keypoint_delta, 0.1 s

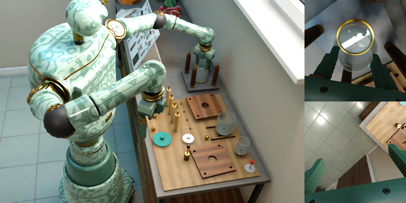R 20 825 739, 0 100 -1, 40 0 91, 110. L 327 1189 1514, 0 100 0, 83 0 -57, 54. Base. Camera 1314, 2 70 71, 100 -3 0

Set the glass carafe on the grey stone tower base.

R500500500 L500500501517499488484499511 B500500500
